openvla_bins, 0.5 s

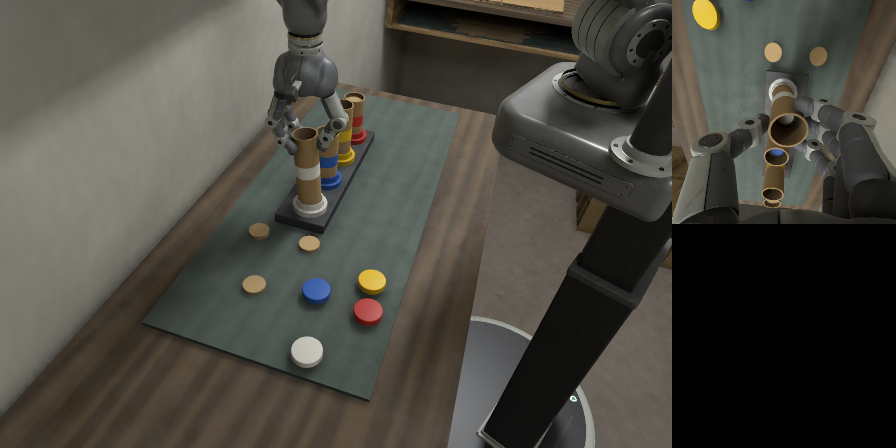R -55 -165 953, -2 75 66, -96 -20 19, 43, tips 0 -30 175, 30 21 176, 0 37 179, -30 22 176. Base. Camera 720, 5 -74 -67

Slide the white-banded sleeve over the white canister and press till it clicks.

130 131 131 129 125 131 47 128 128 128 128 128 128 128 128 128 128 128 128 128 128 128
